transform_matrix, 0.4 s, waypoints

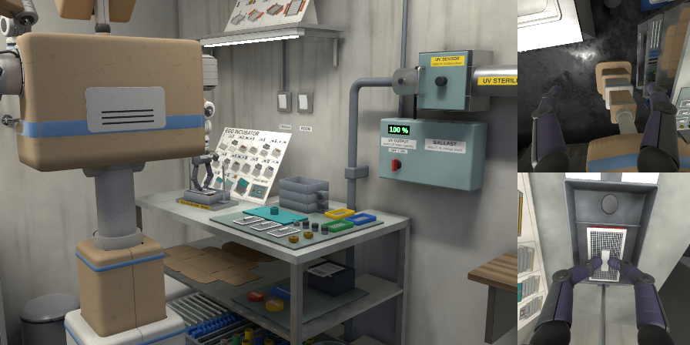R 433 -496 63, 0 -2 -100, -23 97 -2, 7, tips 0 -10 145, 0 13 146. L 430 124 398, 1 0 -100, -1 -100 0, 126, tips 0 75 146, 0 -74 147. Base. Camera -1223 432 458, 80 -58 -18, -59 -81 -1
right matrix: -0.972 -0.235 0.000 0.433 -0.235 0.972 -0.024 -0.496 0.006 -0.024 -1.000 0.063; gripper: 0.007; thumb: 0.000 -0.010 0.145; index: 0.000 0.013 0.146
left matrix: 1.000 -0.011 0.005 0.430 -0.011 -1.000 -0.003 0.124 0.005 0.003 -1.000 0.398; gripper: 0.126; thumb: 0.000 0.075 0.146; index: 0.000 -0.074 0.147
base: 0.000 0.000 0.000

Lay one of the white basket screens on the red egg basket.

right matrix: -0.971 -0.241 0.001 0.433 -0.240 0.970 -0.026 -0.494 0.005 -0.025 -1.000 0.060; gripper: 0.000; thumb: 0.000 0.000 0.141; index: 0.000 0.000 0.140
left matrix: 1.000 -0.010 0.003 0.430 -0.010 -1.000 -0.004 0.124 0.003 0.004 -1.000 0.398
